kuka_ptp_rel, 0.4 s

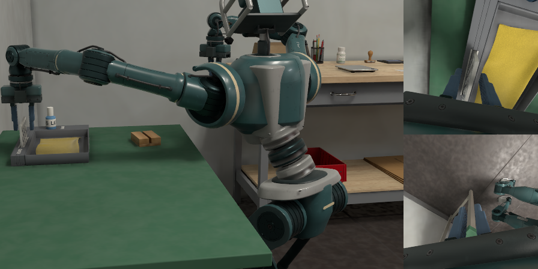R joints 131 52 -110 100 -64 98 124, 430 -261 998, 0 1 -100, -98 -20 0, 16. L joints 117 51 -123 52 -70 91 -43, 537 502 915, 0 1 -100, -62 -78 -1, 34. Torso joints 251. Base. Camera -939 1415 1285, 63 -74 -23, -76 -65 1

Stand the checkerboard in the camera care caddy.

R: PTP_REL {A1 0.00, A2 0.01, A3 0.00, A4 0.05, A5 -0.01, A6 -0.02, A7 0.04}
L: PTP_REL {A1 5.44, A2 -0.12, A3 0.19, A4 0.78, A5 -0.35, A6 5.30, A7 0.83}
